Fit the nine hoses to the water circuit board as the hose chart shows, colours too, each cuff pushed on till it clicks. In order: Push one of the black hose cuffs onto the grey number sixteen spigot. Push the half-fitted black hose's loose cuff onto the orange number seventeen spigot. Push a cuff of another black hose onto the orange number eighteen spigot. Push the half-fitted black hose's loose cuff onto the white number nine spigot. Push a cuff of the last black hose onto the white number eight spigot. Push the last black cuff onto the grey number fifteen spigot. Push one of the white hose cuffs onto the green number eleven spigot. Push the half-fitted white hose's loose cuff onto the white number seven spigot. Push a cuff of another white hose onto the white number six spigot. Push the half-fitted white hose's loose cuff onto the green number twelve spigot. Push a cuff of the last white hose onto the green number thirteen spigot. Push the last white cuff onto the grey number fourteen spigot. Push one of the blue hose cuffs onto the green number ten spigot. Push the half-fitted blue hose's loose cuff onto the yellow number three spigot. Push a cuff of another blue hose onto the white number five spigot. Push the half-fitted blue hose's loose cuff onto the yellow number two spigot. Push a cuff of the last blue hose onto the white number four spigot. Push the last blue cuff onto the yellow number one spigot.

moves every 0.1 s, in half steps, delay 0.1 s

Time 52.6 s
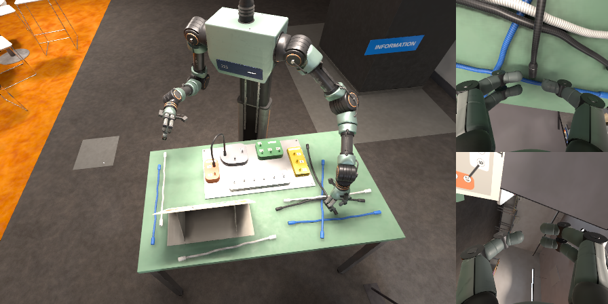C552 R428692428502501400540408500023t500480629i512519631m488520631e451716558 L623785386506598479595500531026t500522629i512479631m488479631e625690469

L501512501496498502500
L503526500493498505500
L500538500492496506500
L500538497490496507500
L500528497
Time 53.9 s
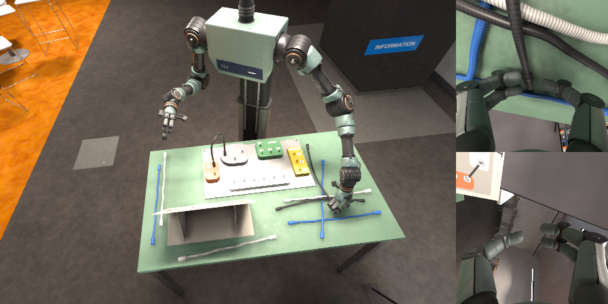C552 R428692428502501400540408500023t500480629i512519631m488520631e451716558 L630794388502596474594507533026t500522629i512479631m488479631e621693469

L500506503
hold
hold
hold
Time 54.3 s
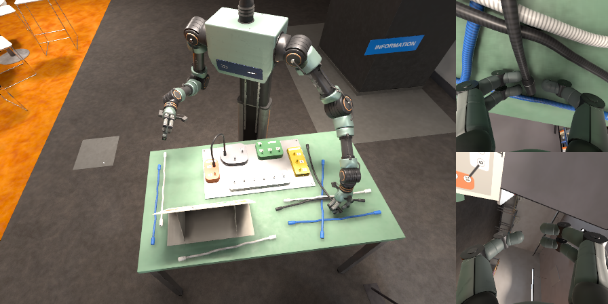C552 R428692428502501400540408500023t500480629i512519631m488520631e451716558 L630796388502596474594507533026t500522629i512479631m488479631e620695468

hold
Lt500496500i500502500m500503500
Lt500494500i500505500m500505500
Lm500505500
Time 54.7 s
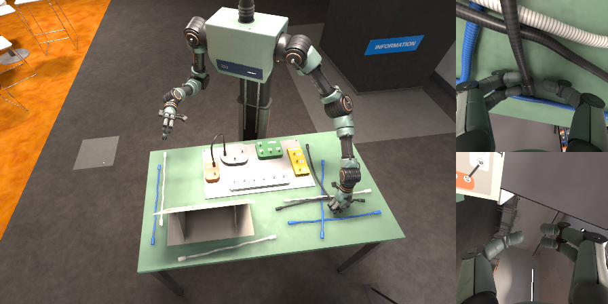C552 R428692428502501400540408500023t500480629i512519631m488520631e451716558 L630796388502596474594507533026t500522629i512479631m488479631e620695468

Li500505500m500505500
Lt500498500i500505500m500505500
Lt500498500i500502500m500505500
Lt500502500i500499500m500505500
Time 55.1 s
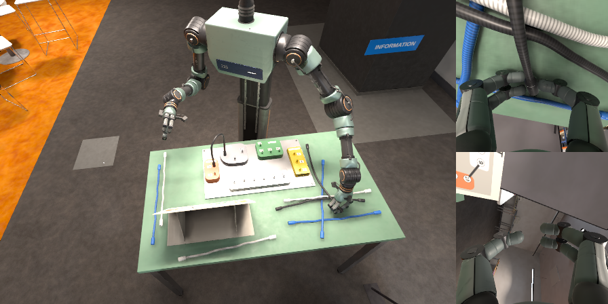C552 R428692428502501400540408500023t500480629i512519631m488520631e451716558 L630796388502596474594507533015t500517630i512484631m488485631e620695468

Lm500505500
L499498501t500496497i500505498m500503498
Lt500489494i500509496m500505496
Lt500491496i500508497m500504497
